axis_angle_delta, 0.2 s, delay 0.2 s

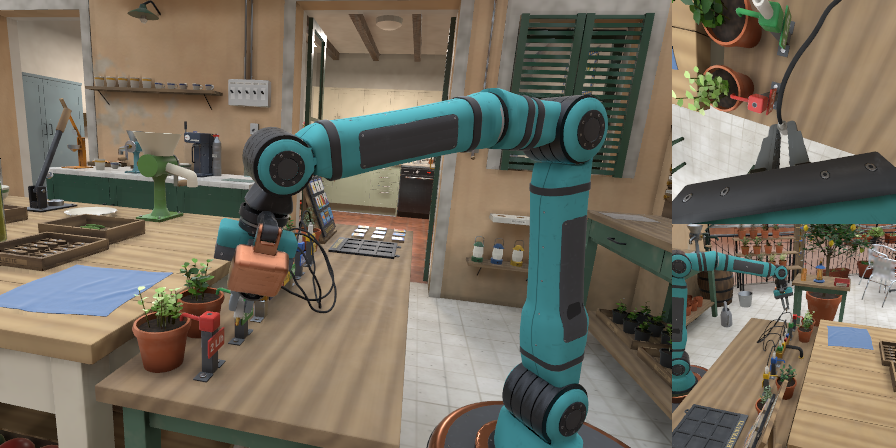R 700 219 134, 23 -7 -97, -95 -24 -21, 12. Camera 581 793 382, -3 -98 -20, -100 2 6

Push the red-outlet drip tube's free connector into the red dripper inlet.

position: 2.3 0.2 2.2; rotation: -0.88 -0.15 0.46 20.1; gripper: 0.0
